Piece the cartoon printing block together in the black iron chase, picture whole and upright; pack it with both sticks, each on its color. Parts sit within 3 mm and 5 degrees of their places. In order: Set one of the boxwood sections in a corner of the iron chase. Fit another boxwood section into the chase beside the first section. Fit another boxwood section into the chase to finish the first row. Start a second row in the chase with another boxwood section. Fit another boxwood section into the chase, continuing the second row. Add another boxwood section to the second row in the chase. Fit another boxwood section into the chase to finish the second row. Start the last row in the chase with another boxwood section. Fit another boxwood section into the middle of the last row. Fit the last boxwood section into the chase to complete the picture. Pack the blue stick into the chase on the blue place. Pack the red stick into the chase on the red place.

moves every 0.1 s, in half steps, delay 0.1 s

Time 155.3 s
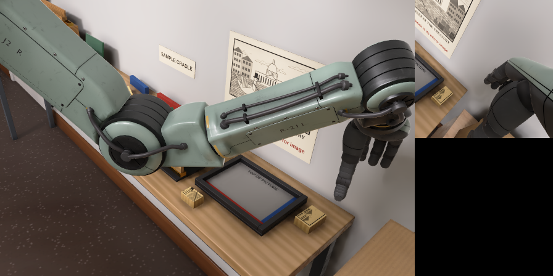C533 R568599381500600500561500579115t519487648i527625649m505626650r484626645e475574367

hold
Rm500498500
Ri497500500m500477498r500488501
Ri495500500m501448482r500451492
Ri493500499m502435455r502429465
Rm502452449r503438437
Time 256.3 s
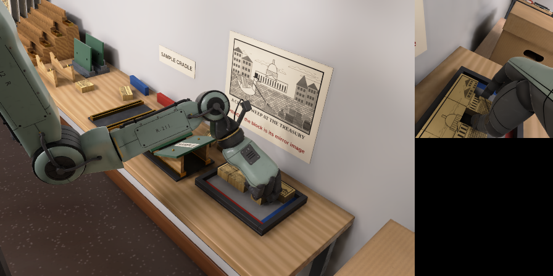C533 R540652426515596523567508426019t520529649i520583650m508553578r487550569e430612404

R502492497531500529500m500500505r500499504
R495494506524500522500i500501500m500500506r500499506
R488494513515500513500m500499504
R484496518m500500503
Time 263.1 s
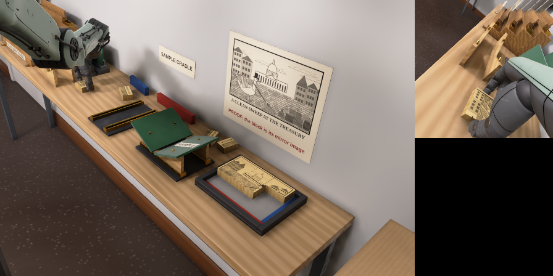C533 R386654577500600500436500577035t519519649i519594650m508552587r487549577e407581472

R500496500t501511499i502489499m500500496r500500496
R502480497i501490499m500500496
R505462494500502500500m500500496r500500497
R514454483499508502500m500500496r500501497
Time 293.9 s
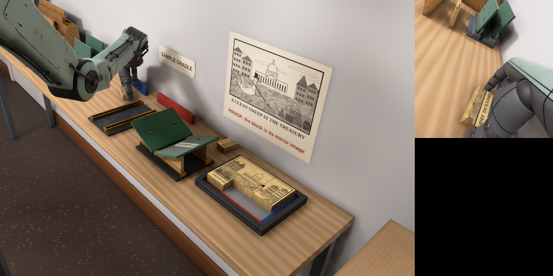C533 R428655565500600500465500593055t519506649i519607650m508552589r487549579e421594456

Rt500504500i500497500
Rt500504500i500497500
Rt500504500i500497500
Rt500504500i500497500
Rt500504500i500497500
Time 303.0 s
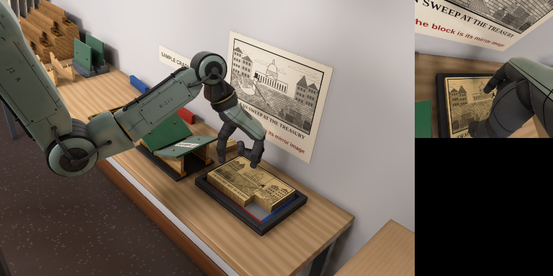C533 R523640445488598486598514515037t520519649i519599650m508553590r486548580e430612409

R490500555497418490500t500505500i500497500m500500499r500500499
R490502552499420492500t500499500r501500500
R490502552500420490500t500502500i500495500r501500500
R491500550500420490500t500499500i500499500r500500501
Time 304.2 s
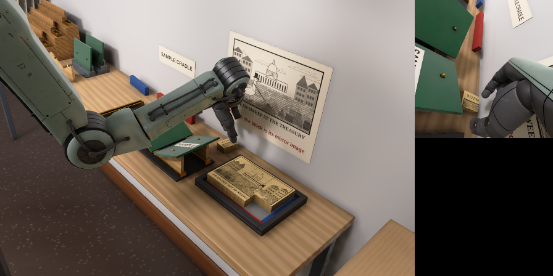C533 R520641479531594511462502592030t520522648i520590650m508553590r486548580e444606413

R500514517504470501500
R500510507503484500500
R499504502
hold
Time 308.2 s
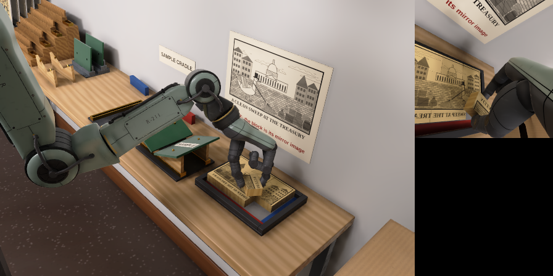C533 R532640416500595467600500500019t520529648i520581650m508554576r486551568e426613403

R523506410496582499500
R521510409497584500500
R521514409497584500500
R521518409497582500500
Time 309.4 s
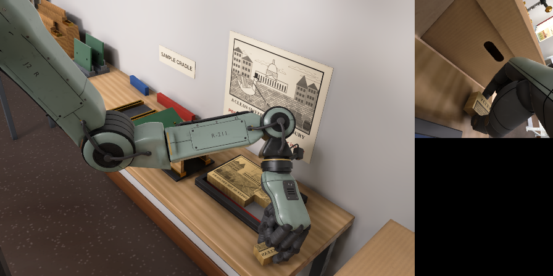C533 R539654382469594485545500411019t520529648i520581650m508554576r486551568e454603403

Rt500502500i500498500
Rt500499500i500501500
hold
Rt500499500i500501500
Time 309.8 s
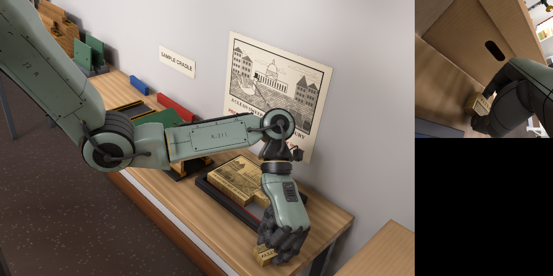C533 R539654382470594485546500411022t520527649i520583650m508554576r486551568e454603403

Rt500499500i500501500
Rt500497500i499503500
Rt500496500i499504500
Rt500497500i500504500m500499503r500499503
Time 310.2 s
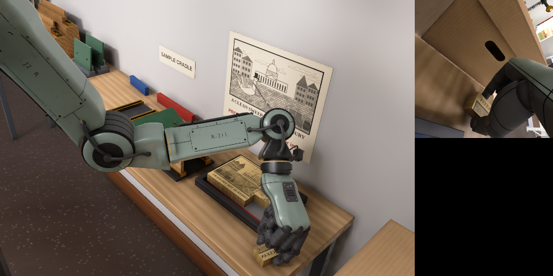C533 R539654382470594485546500411025t519525649i519585650m508554576r486551568e454603403

Rt500499500m500500507r500499506
Rt500501500m500500507r500499506
Rm500500507r500499507
Rm500499506r500499506
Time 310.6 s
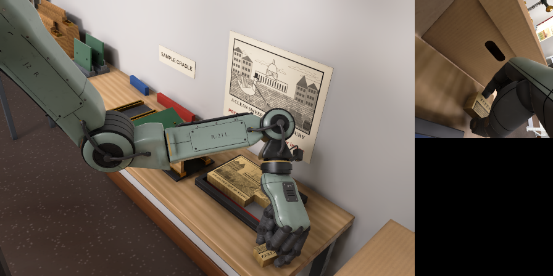C533 R539654382470594485546500411027t519525649i520588650m508553584r486550574e454603403

Rm500500503r500498505
Rm500500503r500499503
Rm500500502
hold
R500498500
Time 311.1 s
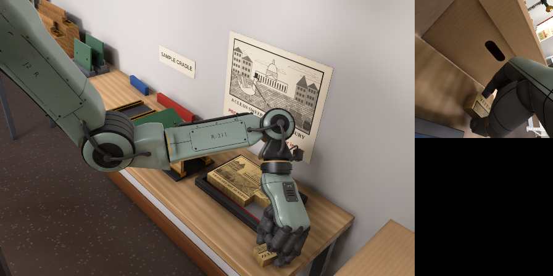C533 R539654382470594485546500411026t520525649i520588650m508552589r486548579e454603403

R500494500
R500488500t500498500i500501499
R500476500500498500500t500495500i500504499
R500468500500494500500t500492500i500508500
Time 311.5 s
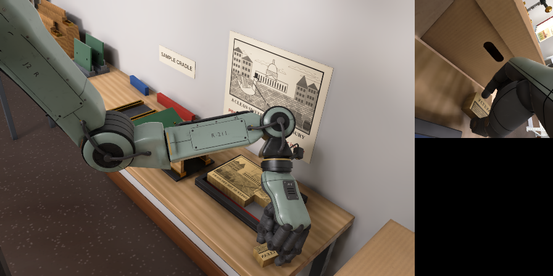C533 R539651382470594485546500411028t519523649i520589650m508552589r486548579e454603403

R497466500502480497500t500490500i500510500
R496466499505466494500m500500501
R495476496506450492500
R496484495510436490500
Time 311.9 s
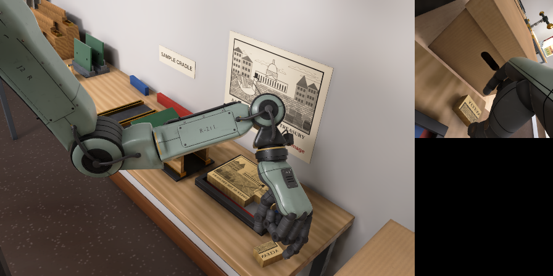C533 R539645382478596481567500426042t519514649i520599650m508552590r486548579e445607401

R496488495513430489500
R496490495514430491500
R496492495515432493500
R497492493516432494500
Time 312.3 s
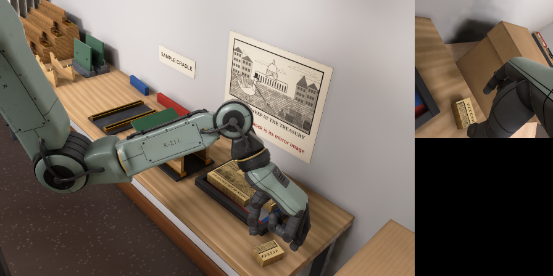C533 R539642381494598483595501470043t520513649i520599650m508552590r486548579e430612395

R499492492515434496500
R499494492516436499500
R500496493516438502500
R503498492515440503500
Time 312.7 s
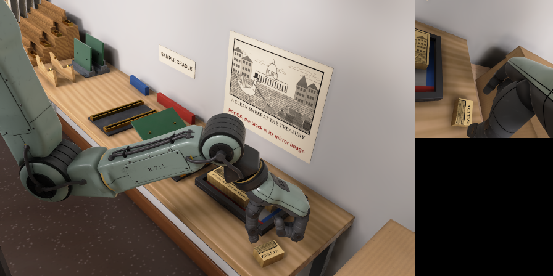C533 R539641380501600493598500519043t520513649i520599650m508552590r486548579e430612390

R502504494512450504500
R501510496510466503500
R501510498506482502500
R500506500
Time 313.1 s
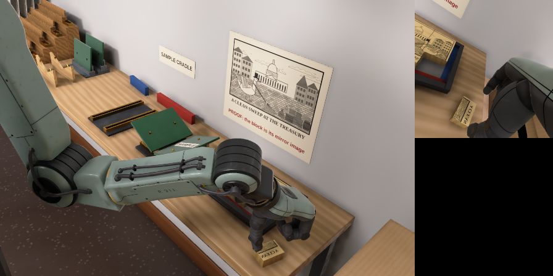C533 R539642379500600500589500545043t520513649i520599650m508552590r486548579e436610386

hold
hold
hold
R500516500
R501534498
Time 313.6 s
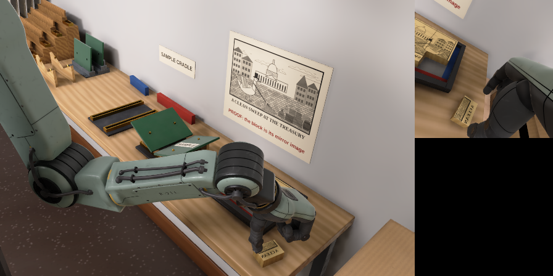C533 R539644379500600500589500545043t520513649i520599650m508552590r486548579e435610386

R501540498
R500538500
R500532500
R499522502t500503500i500498500
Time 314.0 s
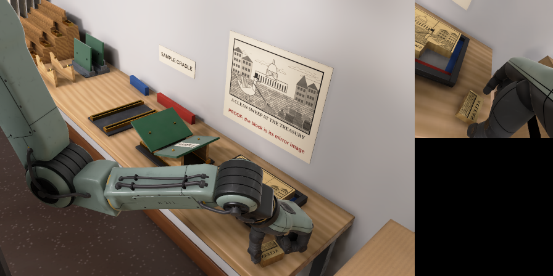C533 R539652379500600500589500545043t520513649i520599650m508552590r486548579e434611386

R500512500t500506500i500495500
R500506500t500506500i500495500
Rt500505500i500495500
Rt500504500i500496500
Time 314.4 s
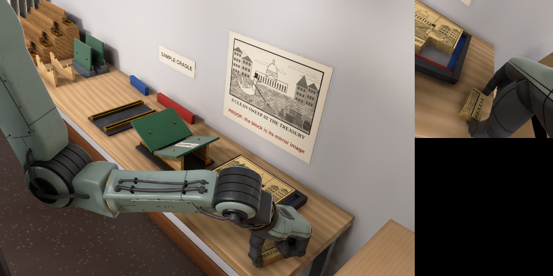C533 R539654379500600500589500545035t520519649i520594650m508552590r486548579e434611386

Rt500503500i500496500
Rt500503500i500496500
Rt500501500i500499500
Rt500504500i500496500m500500498r500500499
Rt501508499i501492499m500499496r500500496
Rt501510499i501491499
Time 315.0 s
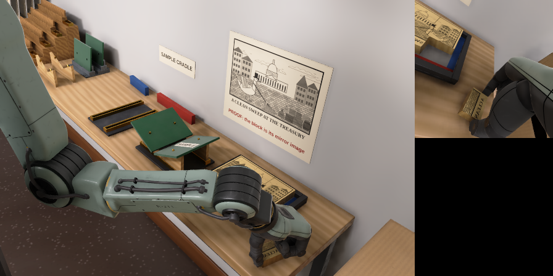C533 R539654379500600500589500545031t519521649i520591650m508552588r486548578e434611386

R500498500t501511499i501490499m500500496r500500496
R499484502i501490499m500500496r500500497
R499468504500504500500m500500496r500500497
R498460513500516500500m500500496r500501497
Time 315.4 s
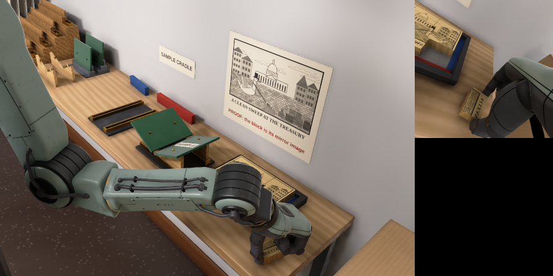C533 R539650379500600500590500544030t519522649i520590650m508552583r486549574e434611386

R494460523500528500500m500500496r500501497
R490468535500542500500
R488480543500552500500m500500497r500501497
R486486547500556500500
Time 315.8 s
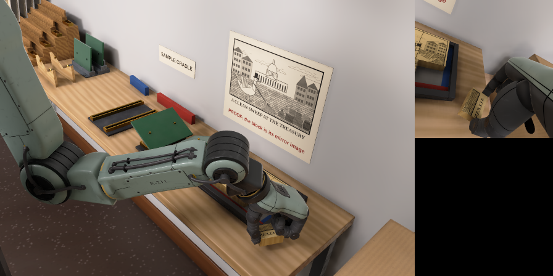C533 R537644386500600500599500515030t519522649i520590650m508552579r486550570e428613391

R486488547500556500500m500501498r500501498
R487490545500556500500m500501498r500501498
R489490546500556500500
R489490546500558500500
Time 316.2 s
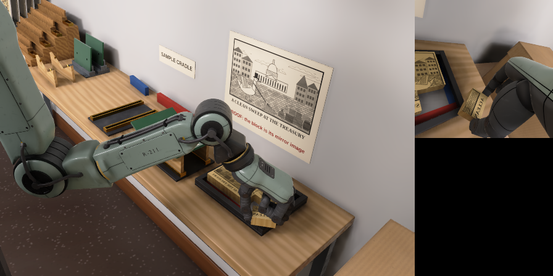C533 R534641397500600500596500473030t519522649i520590650m508553576r486551568e423614396

R488490548500558500500
R487492549499560502500
R487496545499556502500
R491502533502542501500
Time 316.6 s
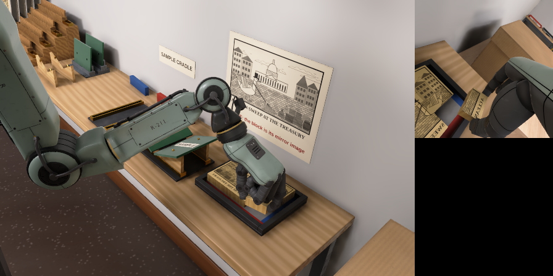C533 R531639407500600499575499434030t519522649i520590650m508553576r486551567e428613402

R496504519502524501500
R497502508500510503500
R499500502
hold
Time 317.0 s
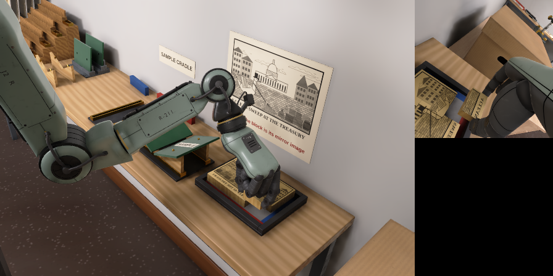C533 R531640410500600500567500426030t519522649i520590650m508553576r486551567e430612404

hold
R502514501500500500500
R502530504
R500534503
R500528500
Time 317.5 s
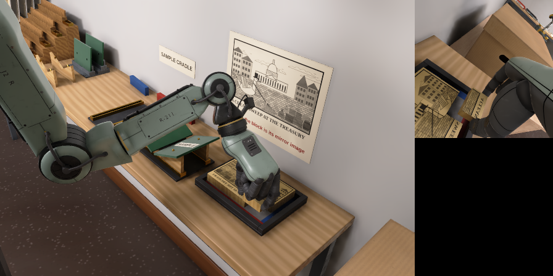C533 R531644410499600500567500426030t519522649i520590650m508553576r486551567e430612404

R500520500
R500514500
R498512499
R497510498
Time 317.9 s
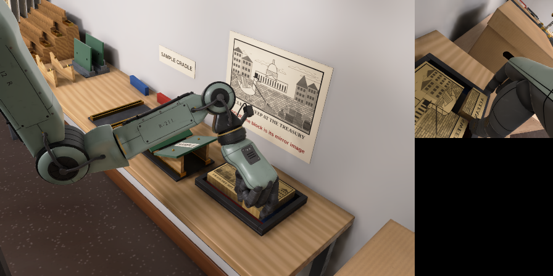C533 R531649410499600500567500426030t519522649i520590650m508553576r486551567e428613404

R497510498
R498510499t500508499i501492499m500501500
Rt500503500i500497500
Rt500499500i500501500m500499500
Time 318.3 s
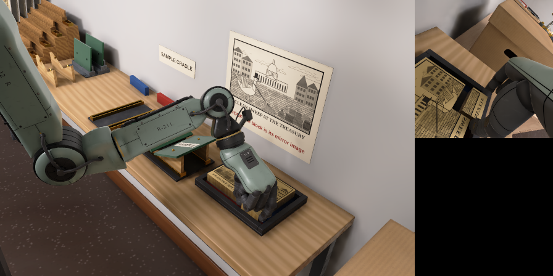C533 R531651410500600500567500426030t519522649i520590650m508553576r486551567e428613403

Rm500499500
Rt500499500i500501500
Rt500498500
Rt500497500i500501500
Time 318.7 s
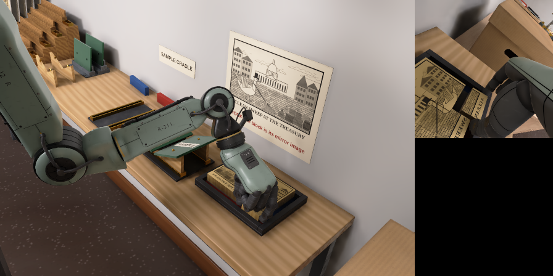C533 R531651410499600500567500426032t519522649i519593650m508553576r486551567e428613403

Rt500496500i500501500
Rt501496500
hold
R497500500t501497500
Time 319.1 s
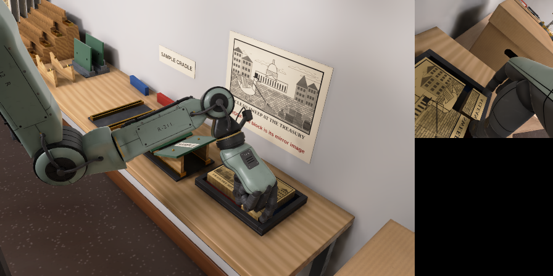C533 R531651410499600500567500426035t519519649i520593650m508553576r486551567e428613403

R497496500
R495492496
R485492487m500500503r500499502
R479496478t500501500i500499500m500500507r500499506
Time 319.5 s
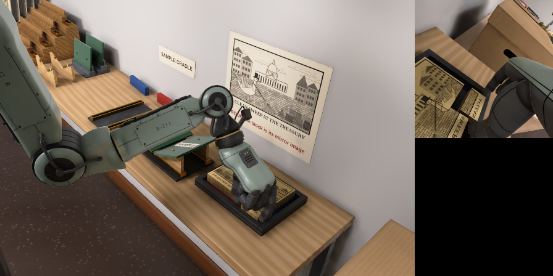C533 R529650408499600500567500426037t520517649i519594650m508553576r486551568e426613403

R495498472t500502500m500498508r500497508
R518500468m500499508r500498508
R533500467m500500507r500499506
R535502471r500500504
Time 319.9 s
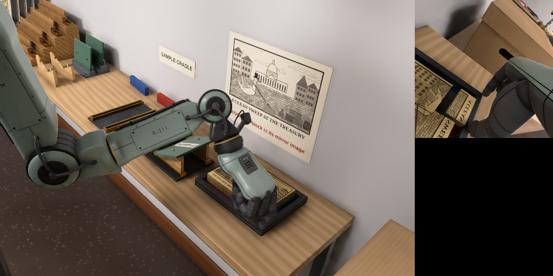C533 R531649402499600500567500426035t520519649i520593650m508551587r486548577e427613401

R528500488
R517500507
R513500517r500500501
R514500518
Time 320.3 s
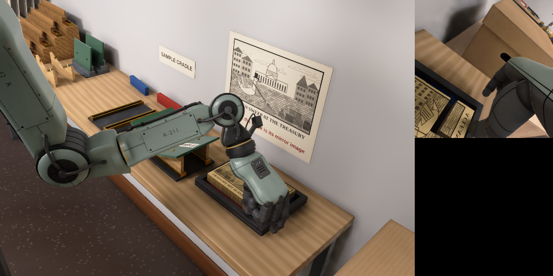C533 R536650402499600500567500426035t520519649i520593650m508552589r486548579e431612402

R511500513
R505500506
hold
hold
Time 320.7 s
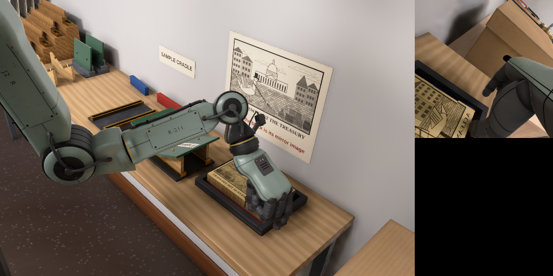C533 R538650403499600500567500426034t519519649i520593650m508552589r486548580e433611403

hold
R496494495
R492486494t500502500i500498500
R491474499t500505500i500494500
R490464507498498499500t500508500i500491500
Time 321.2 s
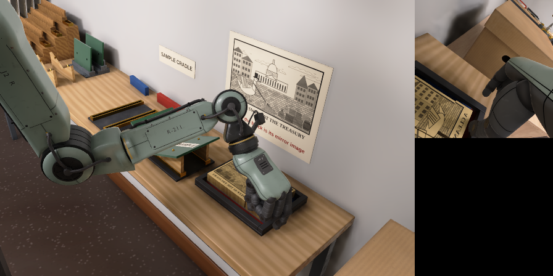C533 R536647403500600500567500426033t519520649i520592650m508552589r486548580e432612402

R480452525498494499500t500510500i501489500
R463444545500488497500t500510500i500494500
R448442566498482496500t500503500i500495500
R436446579498478496500t500503500
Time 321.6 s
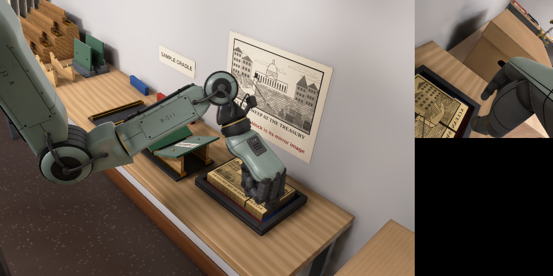C533 R531636410502600499572498430017t520531649i520582650m508552589r486548580e428613404

R431452589499476494500t500501499i501494499
R431458593499474494500t500501500i500499500
R430466597499474494500t500501500
R430472600501472496500
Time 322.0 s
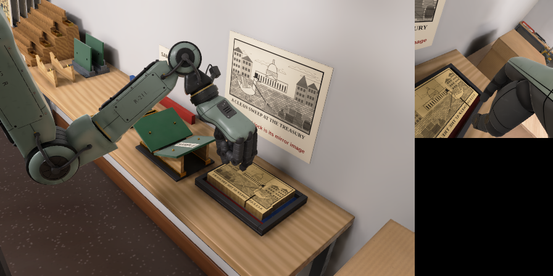C533 R516626429508600498583492445014t520532648i520578650m508552589r486548580e419614405

R432482601501472496500
R435488604502472494500
R437494608502472494500
R436498609502472494500
